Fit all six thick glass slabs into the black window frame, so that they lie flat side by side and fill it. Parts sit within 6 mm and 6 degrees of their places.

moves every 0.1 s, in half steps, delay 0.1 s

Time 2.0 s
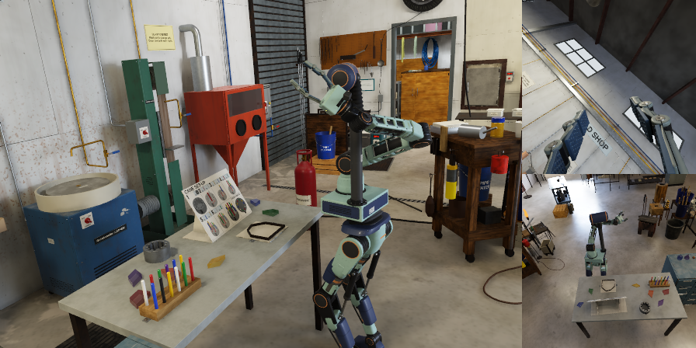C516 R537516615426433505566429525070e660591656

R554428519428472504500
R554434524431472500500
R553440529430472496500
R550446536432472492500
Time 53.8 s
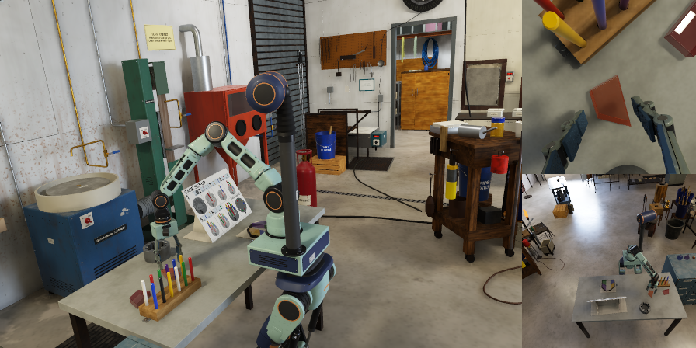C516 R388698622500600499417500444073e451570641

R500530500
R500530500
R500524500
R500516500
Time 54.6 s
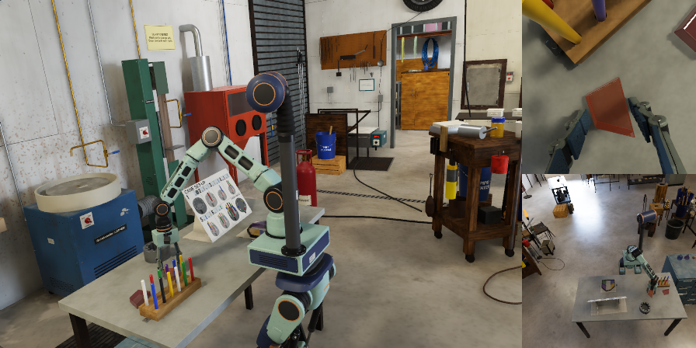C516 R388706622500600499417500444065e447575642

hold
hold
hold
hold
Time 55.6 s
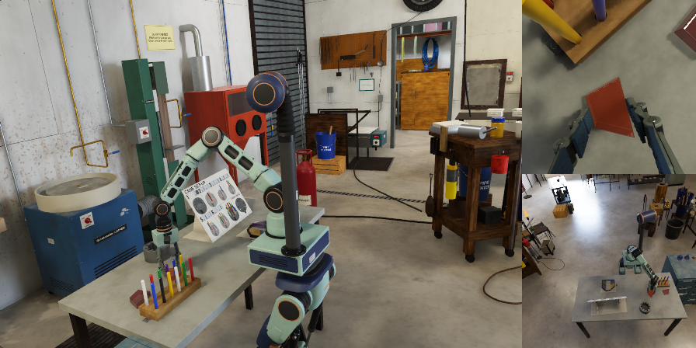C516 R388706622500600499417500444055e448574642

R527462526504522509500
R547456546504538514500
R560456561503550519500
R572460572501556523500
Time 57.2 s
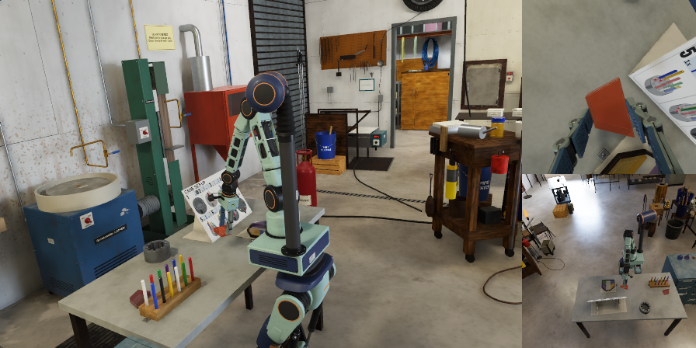C516 R445688681480595522456471585055e492545634

R569514582485560503500
R564518578483556499500
R561520574479556497500
R559520571478554496500
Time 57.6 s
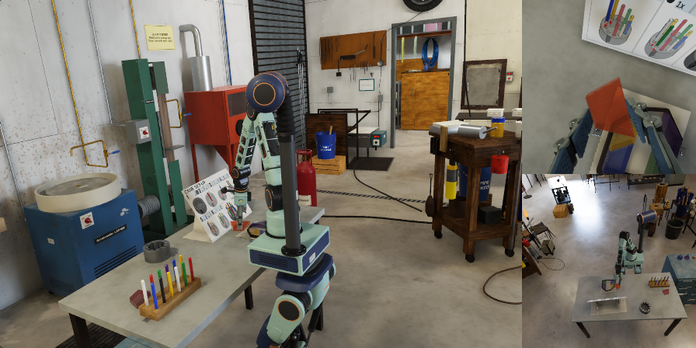C516 R461691698488598518500481598055e496549646

R559520571479552494500
R552518564483548492500
R545516557487542492500
R531512539491530494500
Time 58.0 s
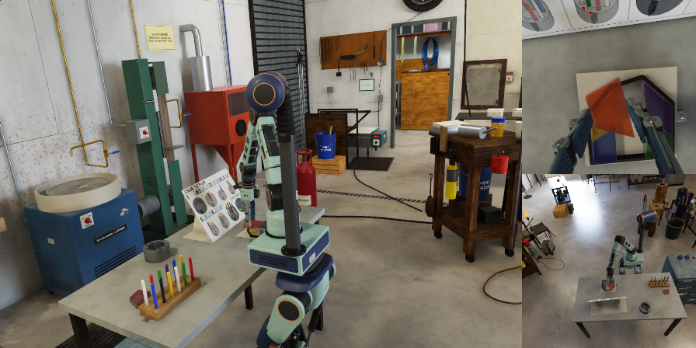C516 R473696713497600505538497593055e497557659

R521506524495518496500
R511502512499508498500
hold
hold
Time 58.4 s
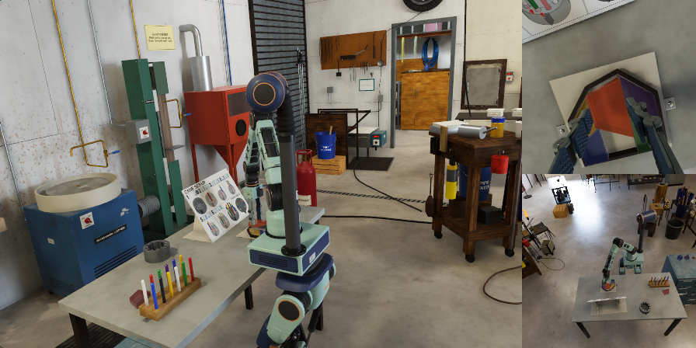C516 R478698720500600500552500586055e496562664

hold
R499500498
R499504498
R500508500
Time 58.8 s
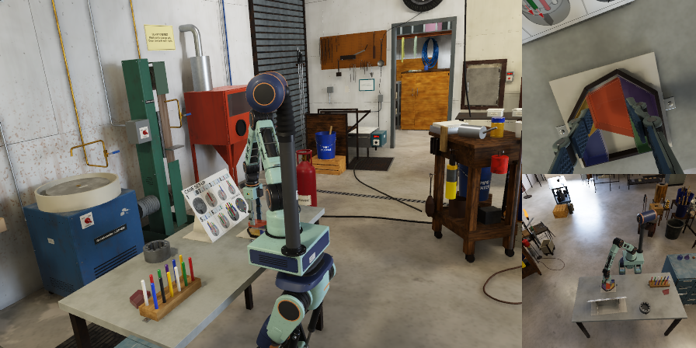C516 R478698720500600500552500585055e496562664

R500510500
R500510500501500502500
R500510500
R500508500
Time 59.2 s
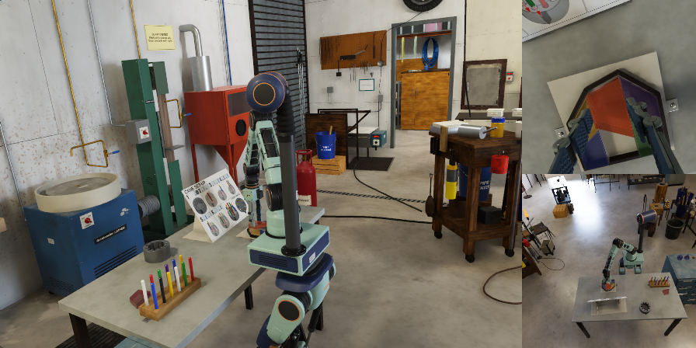C516 R478700719500600500552500586055e496563665

R500510500
R500508500
R500506500
R500504500
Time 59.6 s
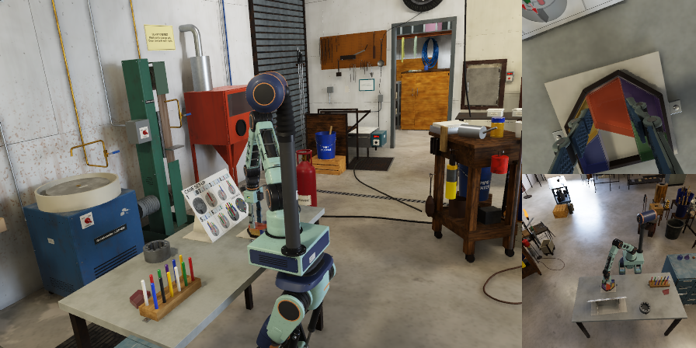C516 R478702720499600500552500586055e496564667

hold
hold
hold
R500500500500500500510
R500500500500500500507
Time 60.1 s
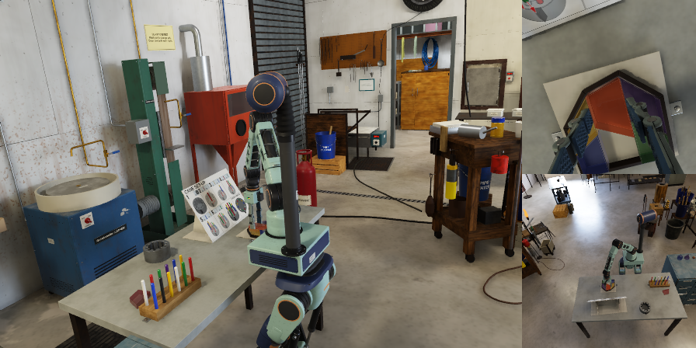C516 R478703720499600500552500586055e496564667

hold
hold
hold
hold
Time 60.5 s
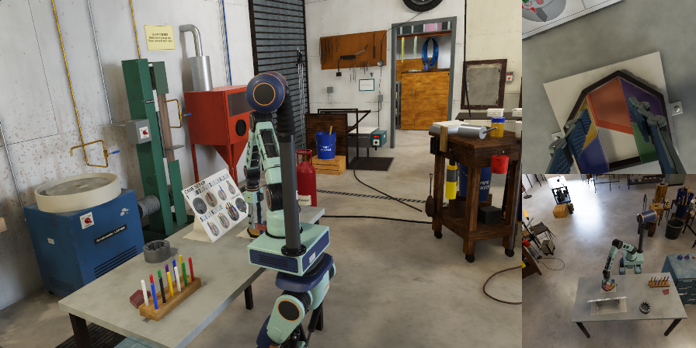C516 R478703720499600500552500586063e496564667

R498492497
R494482492501498502500
R480472477507492503500
R466464463512484507511
R445456443518478509500
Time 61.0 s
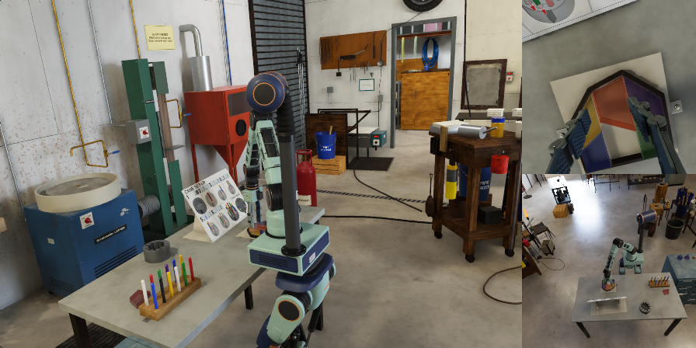C516 R476700717498600503550499587063e496561663

R432454427522472512500
R420456416524468511500
R420462416523468509500
R414468413519466507500
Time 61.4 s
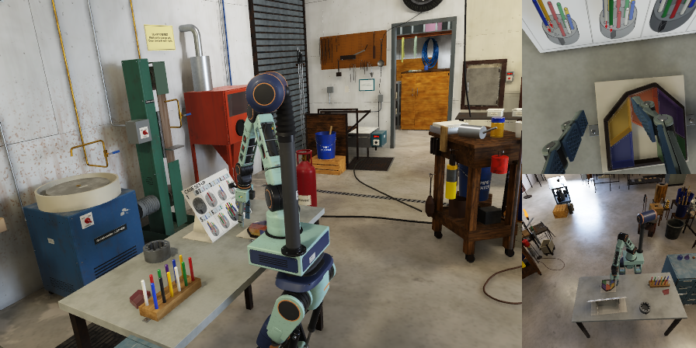C516 R463690703489598517532487594074e495550647

R415476415512468504500
R413486416505468504500
R412492414499468503500
R412494414498468501500
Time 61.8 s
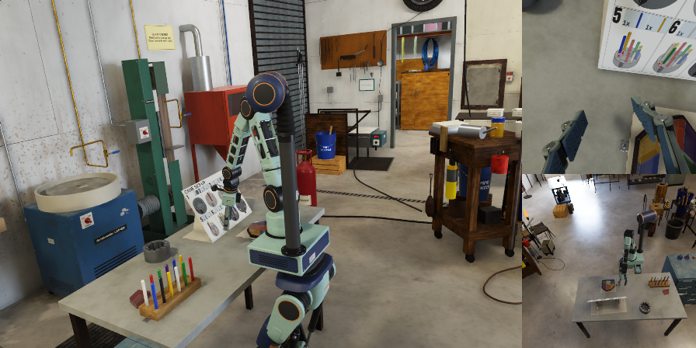C516 R446685687481595525512477597074e490545632

R409494414500466500500
R409496414500466500500
R412498414498468501500
R412500414498468501500
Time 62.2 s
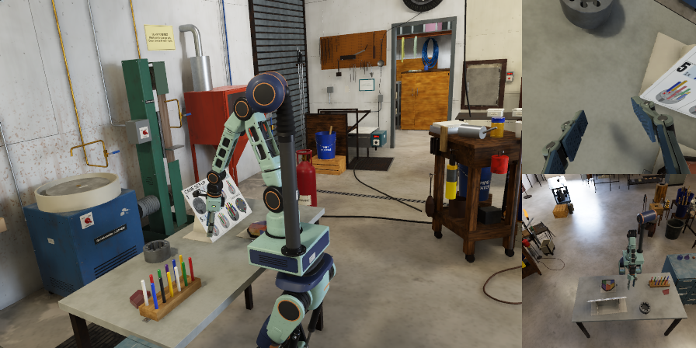C516 R424683666475595519485477596074e485545626

R411500413499468503500
R412502412499470503500
R412502412499468503500
R417504408501466502500
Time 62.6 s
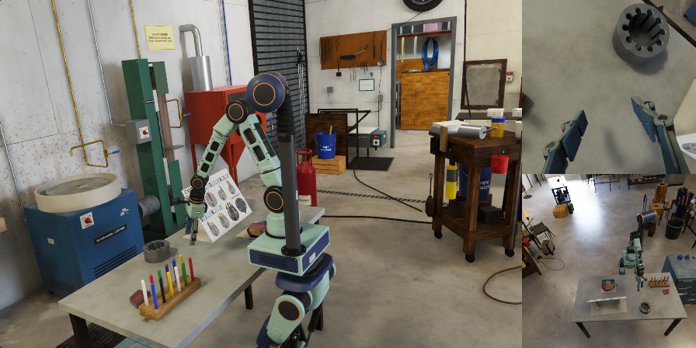C516 R405683647470595513463476590074e477547624

R422504405503464501500
R425504401503464501500
R427506402501464502500
R432510401501464502500
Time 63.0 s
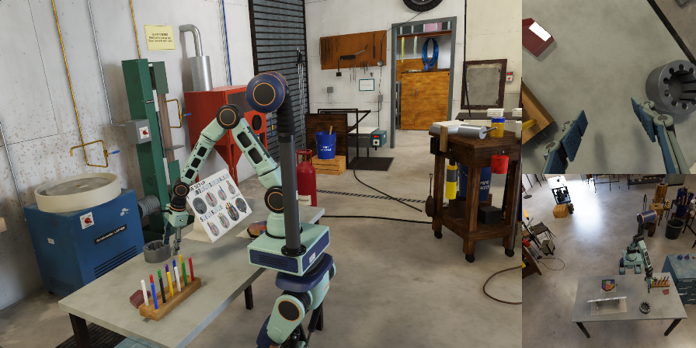C516 R387684627468595506441475576074e466551620

R440514403497466499500
R451518408491468494500
R459524410486466490500
R467532411481466486500
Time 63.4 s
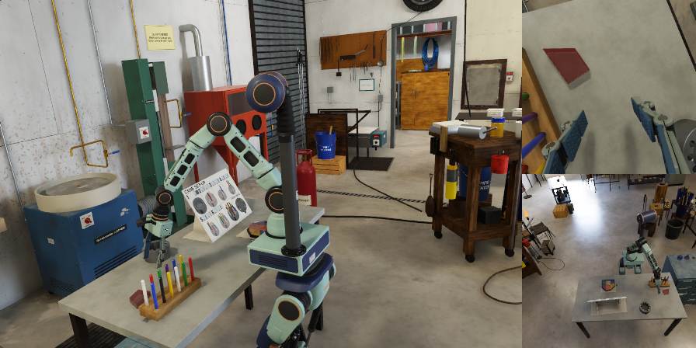C516 R374687606470595496422478559074e456558620

R473534417478468486500
R479532425478472488500
R483528435479476490500
R488520453484482494500
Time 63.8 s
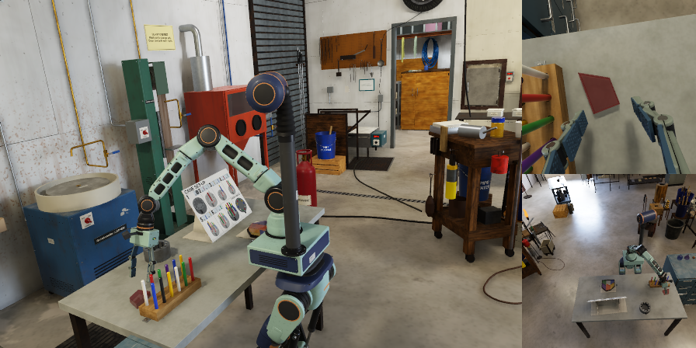C516 R367694588483596477409494541074e444572629

R492512474491490497500
R498506487494496499500
R499502496
hold
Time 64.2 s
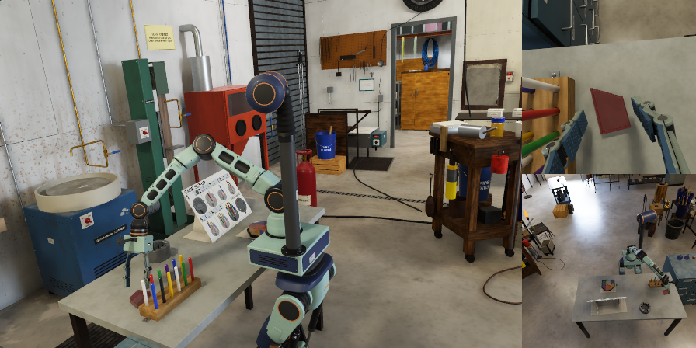C516 R365697580489594468405500532074e438581632

hold
R500506500
R500514500500500500491
R500526500
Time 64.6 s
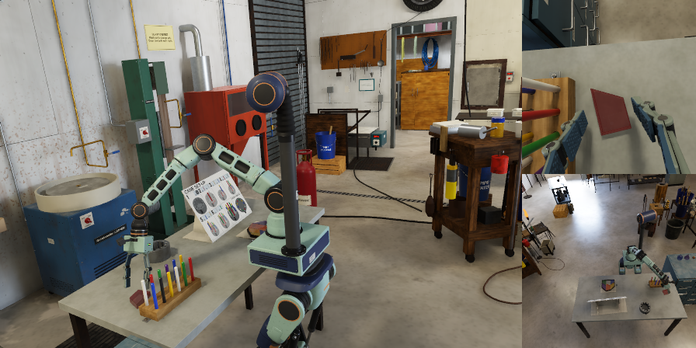C516 R365697580489594467405500532074e438581633

R500532500
R500530500
R500524500
R500514500
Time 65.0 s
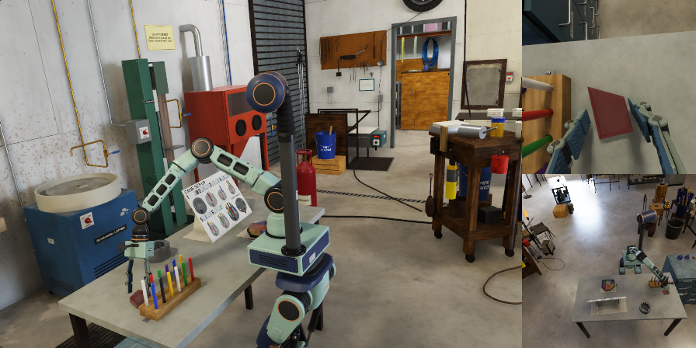C516 R365703580489594467405500532065e436584633

R500508500
hold
hold
R500500500500500500480
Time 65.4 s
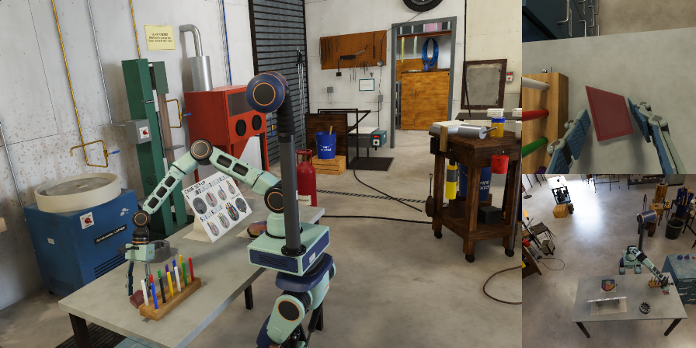C516 R365705580489594467405500532065e436586633

hold
hold
hold
hold
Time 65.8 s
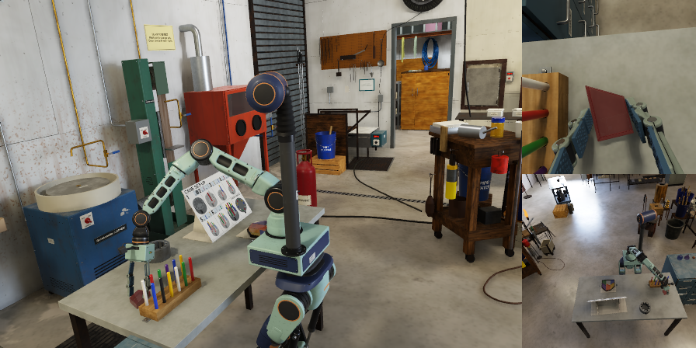C516 R365705580489594467405500532056e436586633

hold
hold
hold
R501492502
R503482505503502501500
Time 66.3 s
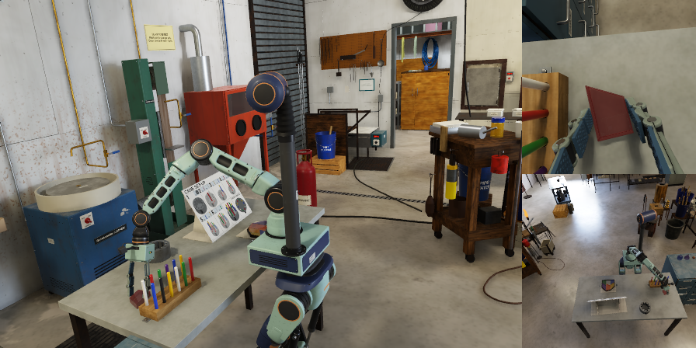C516 R365705581489594467405500532055e436586633

R509466521507506503500
R515454538511512505500
R526446564514520507500
R538446585518526509500
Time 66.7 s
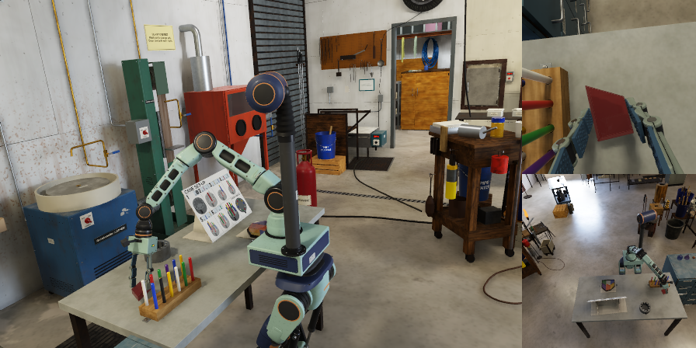C516 R368698586484595474408496539055e440578632

R544448598521532513500
R548452605522534514500
R554462603519534511500
R560472602514534507500
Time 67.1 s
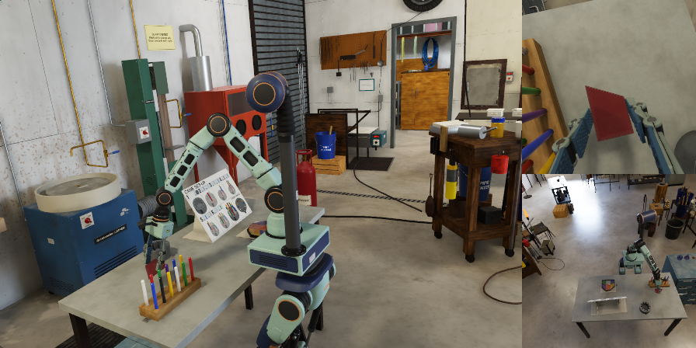C516 R378687608470595493421480558055e456559625

R568482602507536503500
R573490598502536499500
R579496601499536498500
R583498599499538498500
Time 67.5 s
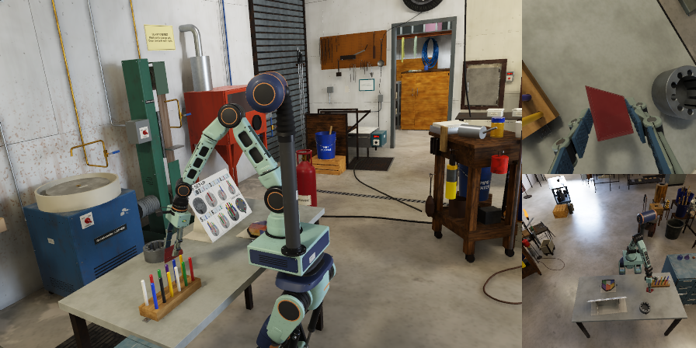C516 R393684630468595506439475576055e469550622

R584498593499536498500
R588498588499534498500
R593500585501534497500
R596502583501534497500
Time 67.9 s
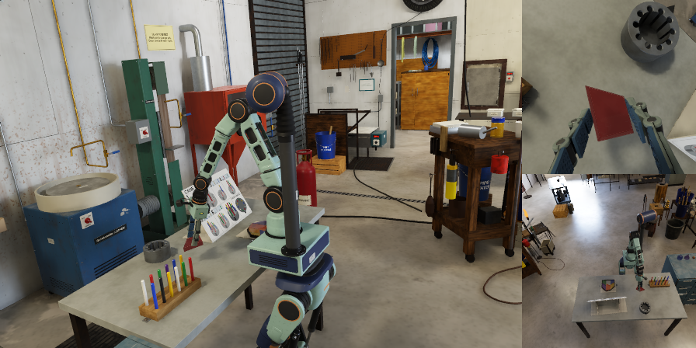C516 R413684650471595512462477590055e479546624

R596502580501532497500
R602502581499532496500
R602502581499532496500
R600500578501532497500
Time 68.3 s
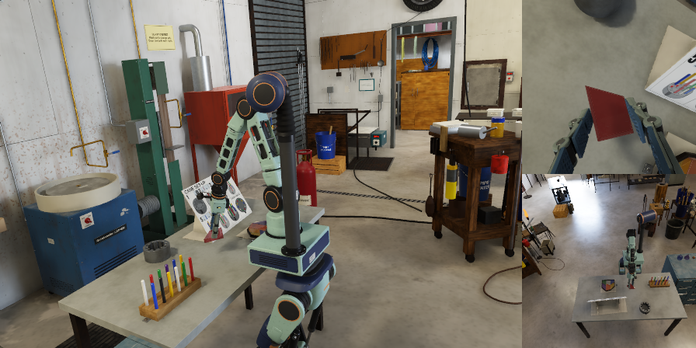C516 R434685667477596518485478596055e488544627

R600500575499532496500
R603500576499532496500
R603504576499532498500
R603508571498530501500
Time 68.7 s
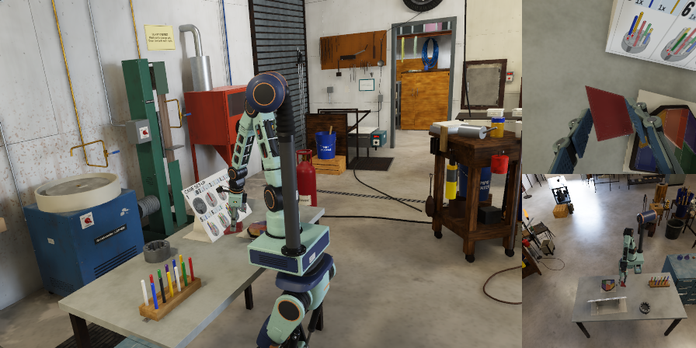C516 R456685683483596522508479597055e496543631

R595512567496530505500
R588518564495530511500e552516549
R582524558491528516500e568522558
R580528555491528518500e586530561
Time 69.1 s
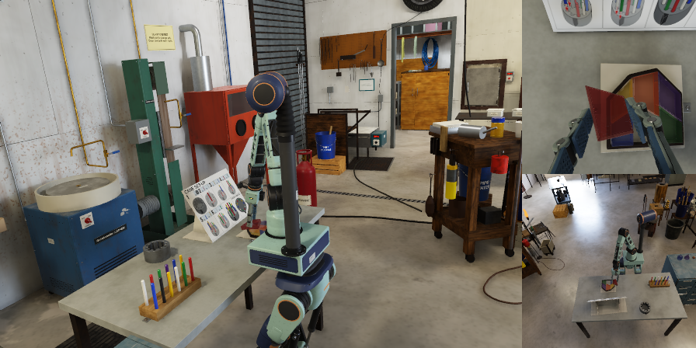C516 R476689697482596522531484594055e506545640

R574528549489526519500e591536554
R565526543491522518500e586538543
R549520534493518514500e568532529
R533514521494512509500e543522517
